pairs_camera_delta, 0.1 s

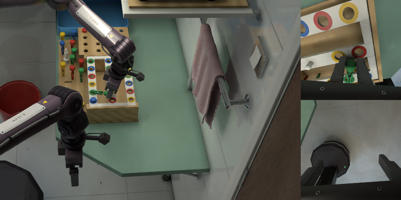R -225 196 1460, -9 65 76, 10 76 -64, 110. L -158 -28 1930, -28 59 76, -23 73 -65, 21. Base. Camera 2317, 9 -65 -76

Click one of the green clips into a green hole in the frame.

R: position x=+0 y=+0 z=+0 rotation rx=+0.0 ry=+0.0 rz=+0.0 | L: position x=+3 y=-17 z=-20 rotation rx=+0.0 ry=+0.5 rz=-0.4 grip=-21 | base forward=+0 left=+0 turn_left=+0.0
